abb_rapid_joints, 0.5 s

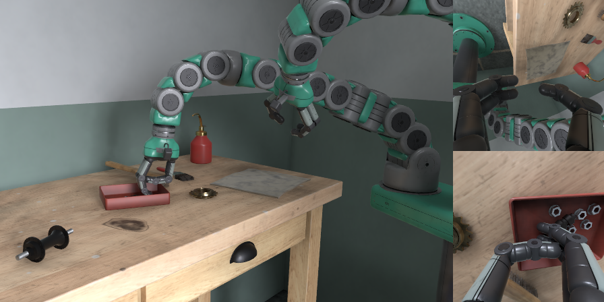R joints 15 23 -6 3 5 30 -3, 844 -297 18, 12 0 -99, 99 -1 12, 0, tips 0 28 105, 12 21 147, -12 21 147. L joints -21 12 6 14 25 32 132, 577 -95 209, -26 -52 -81, 50 -79 35, 29, tips 0 24 129, 12 -22 131, -12 -23 131. Camera 1131 804 357, -39 -90 -20, -92 40 2
T_ROB_R: MoveAbsJ [14.9,23.0,-5.6,3.5,4.6,29.9,-3.3], vmax, fine, tool0;
T_ROB_R: g_MoveTo 0.0;
T_ROB_R: Set_thumb [0.0,28.1,105.4];
T_ROB_R: Set_index [11.5,21.0,146.6];
T_ROB_R: Set_middle [-11.5,20.8,146.6];
T_ROB_L: MoveAbsJ [-20.8,11.9,6.3,13.6,24.6,32.2,132.1], vmax, fine, tool0;
T_ROB_L: g_MoveTo 29.4;
T_ROB_L: Set_thumb [0.0,23.9,129.3];
T_ROB_L: Set_index [11.5,-22.4,130.7];
T_ROB_L: Set_middle [-11.5,-22.8,131.1];

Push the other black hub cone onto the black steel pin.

T_ROB_R: MoveAbsJ [14.7,23.4,-5.6,2.6,4.3,30.7,-3.0], vmax, fine, tool0;
T_ROB_R: Set_thumb [0.0,27.6,105.0];
T_ROB_R: Set_index [11.5,21.6,146.4];
T_ROB_R: Set_middle [-11.5,22.8,146.9];
T_ROB_L: g_MoveTo 29.5;
T_ROB_L: Set_thumb [0.0,23.8,129.3];
T_ROB_L: Set_index [11.5,-22.9,130.6];
T_ROB_L: Set_middle [-11.5,-23.1,131.0];
